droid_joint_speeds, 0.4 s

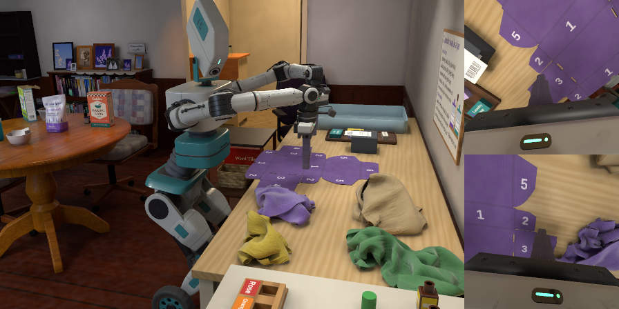R joints 111 36 -105 77 -73 92 36, 542 -236 78, 0 0 -100, 4 -100 0, 0. L joints 111 27 -98 82 -72 94 17, 506 133 101, 0 -1 -100, -60 -80 0, 0. Torso joints 208. Base. Camera 793 -1705 609, -32 89 -31, 94 33 -3

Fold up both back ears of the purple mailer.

[0.00, 0.00, 0.00, 0.00, 0.00, 0.01, 0.00, 1.00, 0.04, 0.12, -0.23, -0.05, 0.02, -0.13, 1.16, 1.00, -0.003, 0.000, 0.000, 0.000]
